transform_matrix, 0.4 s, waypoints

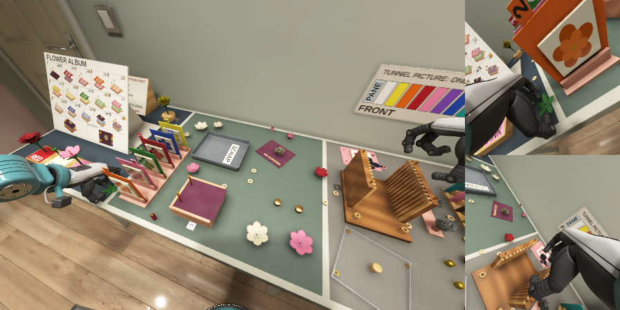R 499 -329 182, 0 0 -100, 97 22 0, 38, tips 15 11 114, 15 83 115, 6 44 74. L 403 445 -4, 0 0 -100, -100 7 0, 21, tips 16 -22 106, 17 -72 107, 6 -44 69. Base. Head 11 46. Camera 197 15 448, 68 13 -72, 19 -98 0
right matrix: -0.224 0.975 -0.003 0.499 0.975 0.224 -0.004 -0.329 -0.003 -0.004 -1.000 0.182; gripper: 0.038; thumb: 0.015 0.011 0.114; index: 0.015 0.083 0.115; middle: 0.006 0.044 0.074
left matrix: -0.068 -0.998 -0.004 0.403 -0.998 0.068 0.000 0.445 0.000 0.004 -1.000 -0.004; gripper: 0.021; thumb: 0.016 -0.022 0.106; index: 0.017 -0.072 0.107; middle: 0.006 -0.044 0.069
base: 0.000 0.000 0.000
head: 0.191 0.804

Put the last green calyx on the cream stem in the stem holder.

right matrix: -0.224 0.975 -0.003 0.499 0.975 0.224 -0.004 -0.329 -0.003 -0.004 -1.000 0.183; index: 0.015 0.083 0.116
left matrix: -0.068 -0.998 -0.004 0.403 -0.998 0.068 0.001 0.445 -0.001 0.004 -1.000 -0.004; gripper: 0.013; thumb: 0.018 -0.028 0.106; index: 0.017 -0.066 0.107; middle: 0.006 -0.044 0.074
